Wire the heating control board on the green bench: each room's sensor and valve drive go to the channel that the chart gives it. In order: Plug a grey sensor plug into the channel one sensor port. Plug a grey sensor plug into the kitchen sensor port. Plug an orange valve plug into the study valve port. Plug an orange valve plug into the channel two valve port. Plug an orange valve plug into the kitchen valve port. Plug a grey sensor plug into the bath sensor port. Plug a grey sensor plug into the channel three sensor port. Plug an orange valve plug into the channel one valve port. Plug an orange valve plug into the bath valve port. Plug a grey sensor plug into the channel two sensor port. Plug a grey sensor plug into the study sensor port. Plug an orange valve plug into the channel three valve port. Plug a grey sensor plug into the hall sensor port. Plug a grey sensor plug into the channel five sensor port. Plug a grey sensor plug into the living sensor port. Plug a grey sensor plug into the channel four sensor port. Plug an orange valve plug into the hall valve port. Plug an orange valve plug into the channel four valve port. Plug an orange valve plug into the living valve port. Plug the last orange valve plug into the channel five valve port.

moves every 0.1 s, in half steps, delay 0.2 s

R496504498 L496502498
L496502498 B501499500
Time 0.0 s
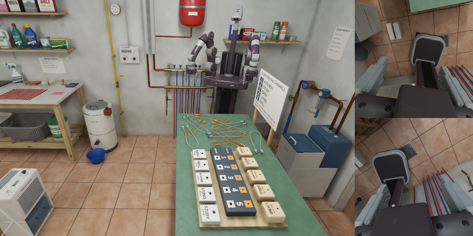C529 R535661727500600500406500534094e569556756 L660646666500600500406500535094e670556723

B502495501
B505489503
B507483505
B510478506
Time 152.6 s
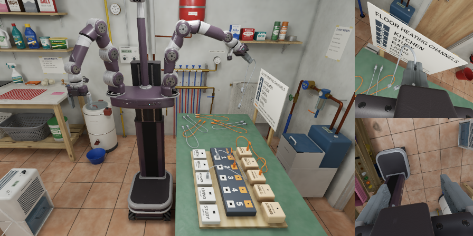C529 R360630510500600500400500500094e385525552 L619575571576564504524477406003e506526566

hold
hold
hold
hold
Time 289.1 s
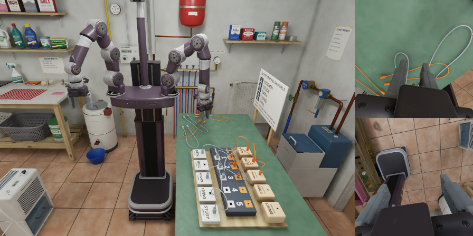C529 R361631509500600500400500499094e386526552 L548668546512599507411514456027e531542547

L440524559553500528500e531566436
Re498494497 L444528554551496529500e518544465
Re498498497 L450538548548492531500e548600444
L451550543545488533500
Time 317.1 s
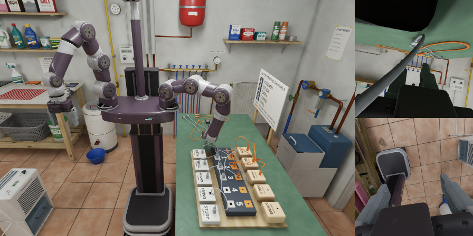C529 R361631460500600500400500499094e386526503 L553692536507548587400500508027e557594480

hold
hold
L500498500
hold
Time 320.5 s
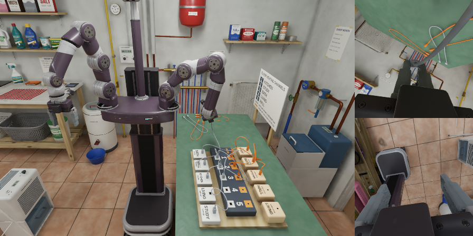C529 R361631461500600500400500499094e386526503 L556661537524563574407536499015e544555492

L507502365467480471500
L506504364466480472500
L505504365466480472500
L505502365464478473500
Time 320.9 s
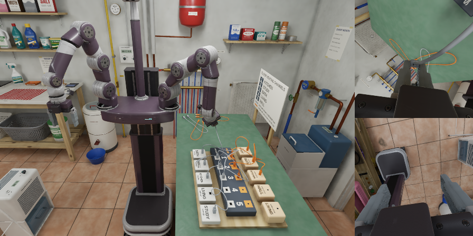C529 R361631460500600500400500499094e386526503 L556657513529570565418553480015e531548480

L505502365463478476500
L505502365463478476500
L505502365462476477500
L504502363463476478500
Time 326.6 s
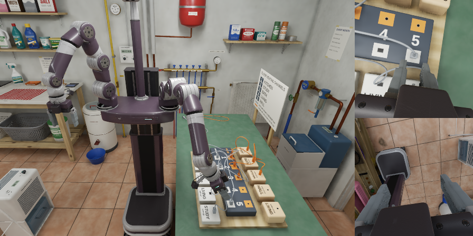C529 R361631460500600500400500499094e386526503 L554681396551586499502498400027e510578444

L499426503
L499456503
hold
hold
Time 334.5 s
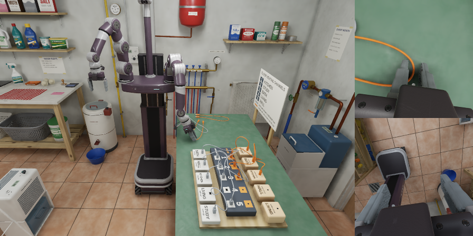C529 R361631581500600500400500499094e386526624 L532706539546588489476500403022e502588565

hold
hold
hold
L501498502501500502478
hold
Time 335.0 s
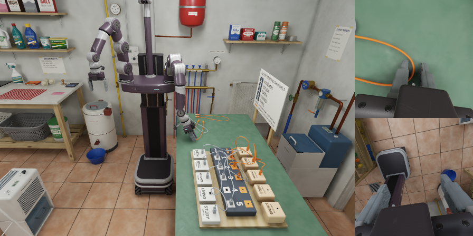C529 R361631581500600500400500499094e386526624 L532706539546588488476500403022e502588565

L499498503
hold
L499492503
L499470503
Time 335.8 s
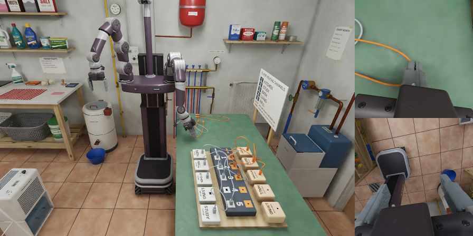C529 R361631581500600500400500499094e386526624 L532697539546588488476500403001e502582566

L503386501483500492500
L504386500480500491500
L504384500477500491500
L504384500476498489500
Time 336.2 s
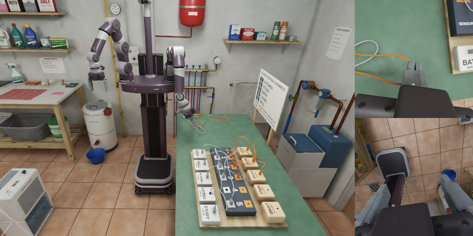C529 R361631581500600500400500499094e386526624 L532674539549585479475490404001e500563575

L503384498475498487500
L503384498476500489500
L506384498476500489500
L506382498476498489500
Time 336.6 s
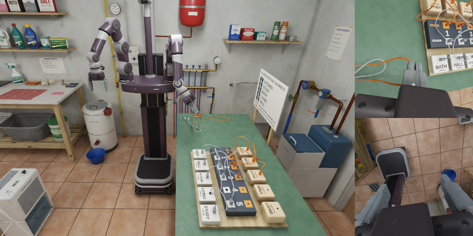C529 R361631581500600500400500499094e386526624 L533650538555576464474475407001e496547590

L503382498475498487500
L503382498475500487500
L504380500475500490500
L504380500475498490500
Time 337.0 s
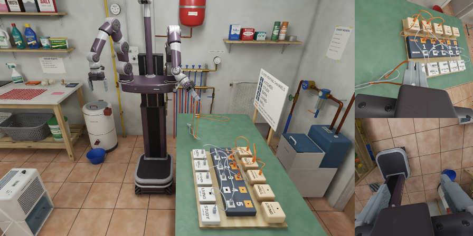C529 R361631581500600500400500499094e386526624 L533626538560564452471461412001e493536606

Re500502500 L504380500475498487500e488468564
Re501504502 L503382501475500487500e491468557
L502386499476500489500e493476556
Re501502502 L504394500477498491500e493482549
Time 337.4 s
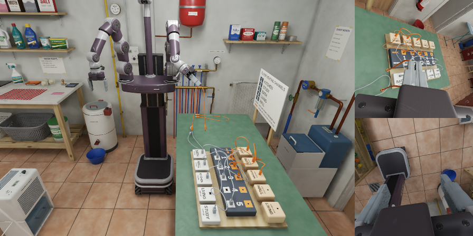C529 R361631581500600500400500499094e386526624 L534601537565549442468448421001e490528621

L503410501480498491500
L503448501
L502480499
L502496499499500498500
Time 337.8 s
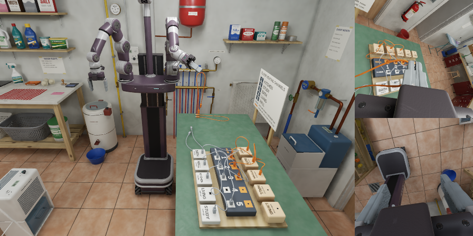C529 R361631581500600500400500499094e386526624 L534581537568536436465439429001e489524632

hold
hold
L499498503
hold
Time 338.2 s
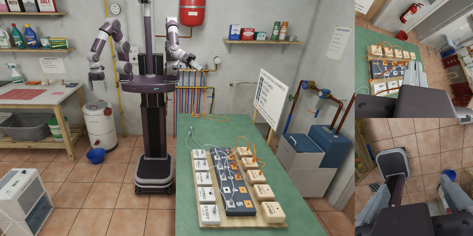C529 R361631581500600500400500499094e386526624 L535580537568535436464439429001e489524633

hold
hold
hold
hold
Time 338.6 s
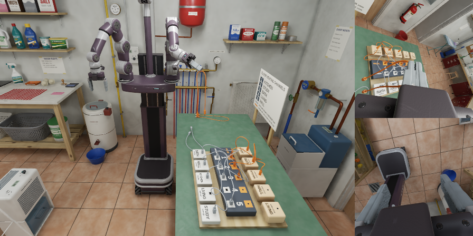C529 R361631581500600500400500499094e386526624 L535580537568535436464439429001e489524633

hold
hold
hold
hold
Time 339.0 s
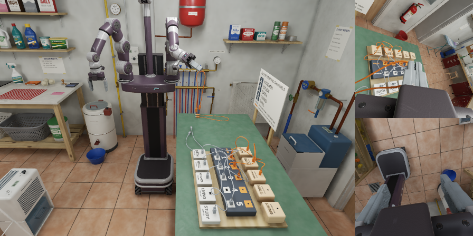C529 R361631581500600500400500499094e386526624 L535580537568535436464439429001e489524633

hold
hold
hold
hold
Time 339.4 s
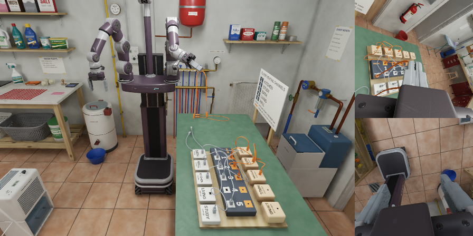C529 R361631581500600500400500499094e386526624 L535580537568535436464439429001e489524633

hold
hold
hold
hold
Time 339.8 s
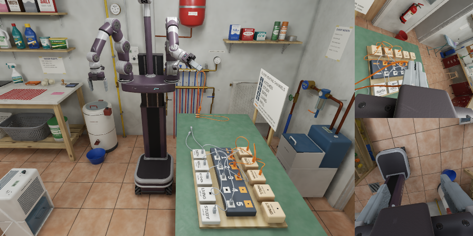C529 R361631581500600500400500499094e386526624 L535580537568535436464439429001e489524633

hold
hold
hold
hold
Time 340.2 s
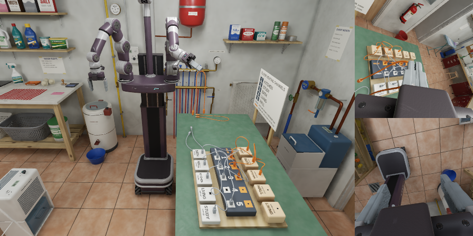C529 R361631581500600500400500499094e386526624 L535580537568535436464439429001e489524633

hold
hold
hold
hold
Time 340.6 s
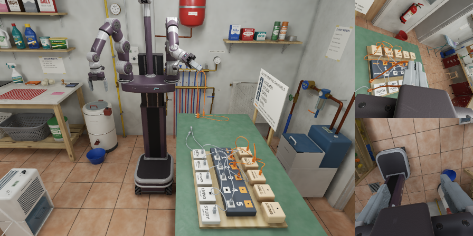C529 R361631581500600500400500499094e386526624 L535580537568535436464439429001e489524633

hold
hold
hold
hold
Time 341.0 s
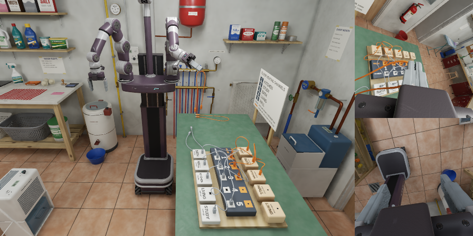C529 R361631581500600500400500499094e386526624 L535580537568535436464439429001e489524633

hold
hold
hold
hold
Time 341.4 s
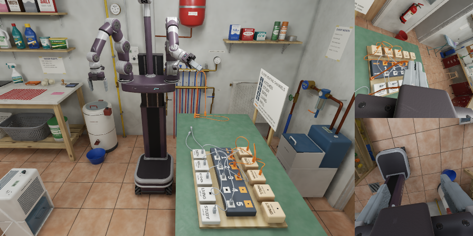C529 R361631581500600500400500499094e386526624 L535580537568535436464439429001e489524633

hold
hold
hold
hold
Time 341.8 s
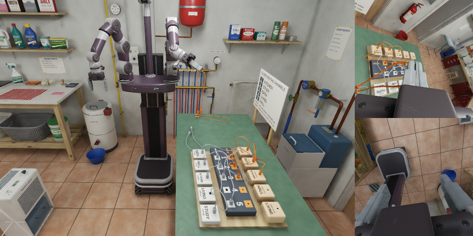C529 R361631581500600500400500499094e386526624 L535580537568535436464439429001e489524633

hold
hold
hold
hold
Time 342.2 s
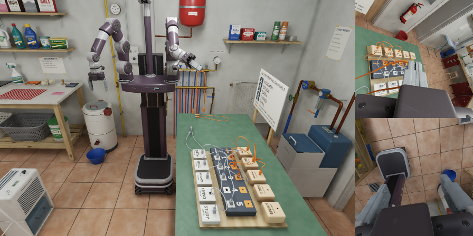C529 R361631581500600500400500499094e386526624 L535580537568535436464439429001e489524633

hold
hold
hold
hold
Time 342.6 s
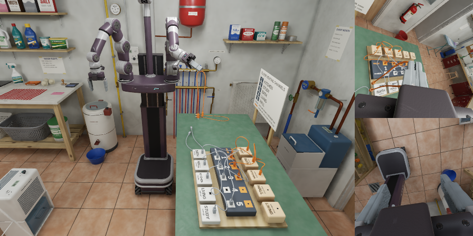C529 R361631581500600500400500499094e386526624 L535580537568535436464439429001e489524633

hold
hold
hold
hold
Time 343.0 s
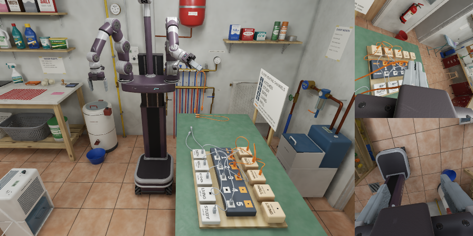C529 R361631581500600500400500499094e386526624 L535580537568535436464439429001e489524633

hold
hold
hold
hold
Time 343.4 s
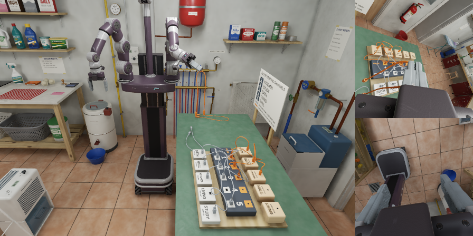C529 R361631581500600500400500499094e386526624 L535580537568535436464439429001e489524633

hold
hold
hold
hold
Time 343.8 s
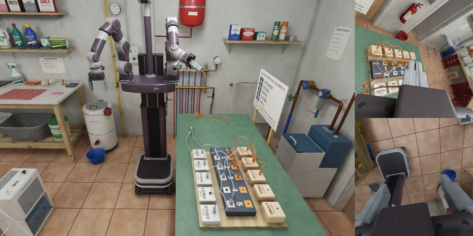C529 R361631581500600500400500499094e386526624 L535580537568535436464439429001e489524633

hold
hold
hold
hold
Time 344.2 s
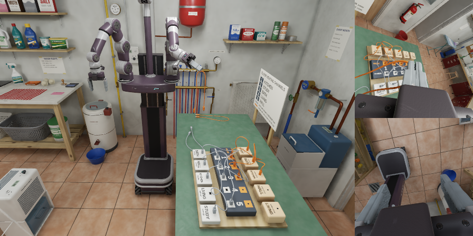C529 R361631581500600500400500499094e386526624 L535580537568535436464439429001e489524633

hold
hold
hold
hold
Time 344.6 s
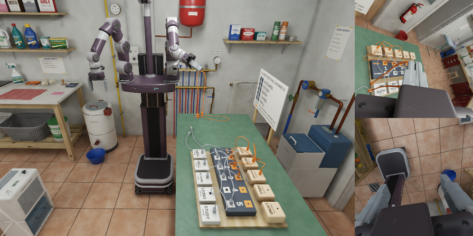C529 R361631581500600500400500499094e386526624 L535580537568535436464439429001e489524633

hold
hold
hold
hold
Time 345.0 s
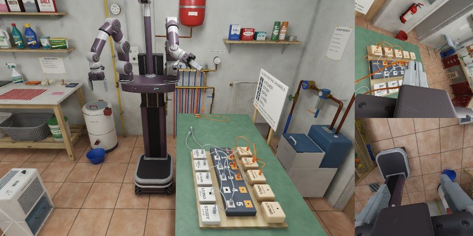C529 R361631581500600500400500499094e386526624 L535580537568535436464439429001e489524633

hold
hold
hold
hold
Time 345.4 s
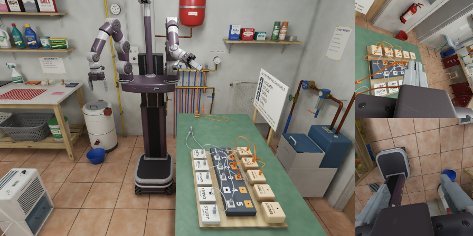C529 R361631581500600500400500499094e386526624 L535580537568535436464439429001e489524633

hold
hold
hold
hold
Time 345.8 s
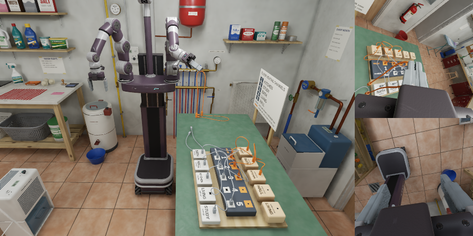C529 R361631581500600500400500499094e386526624 L535580537568535436464439429001e489524633

hold
hold
hold
hold
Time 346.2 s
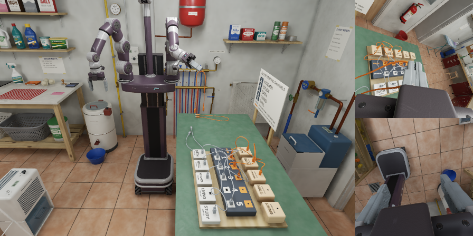C529 R361631581500600500400500499094e386526624 L535580537568535436464439429001e489524633

hold
hold
hold
hold
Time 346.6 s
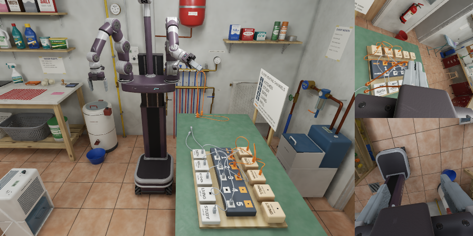C529 R361631581500600500400500499094e386526624 L535580537568535436464439429001e489524633

hold
hold
hold
hold
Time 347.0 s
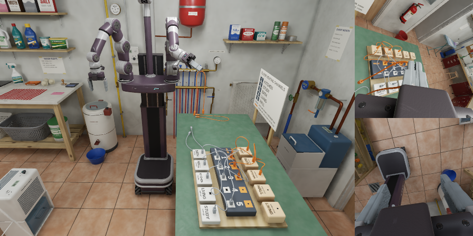C529 R361631581500600500400500499094e386526624 L535580537568535436464439429001e489524633

hold
hold
hold
hold
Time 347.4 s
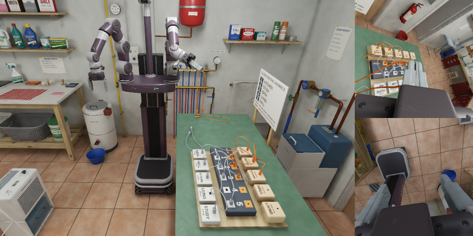C529 R361631581500600500400500499094e386526624 L535580537568535436464439429001e489524633

hold
hold
hold
hold
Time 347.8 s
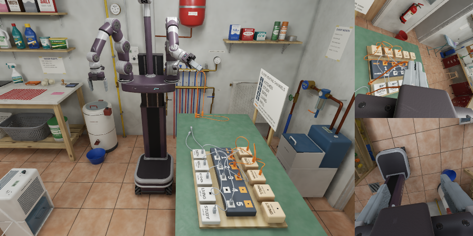C529 R361631581500600500400500499094e386526624 L535580537568535436464439429001e489524633

hold
hold
hold
hold
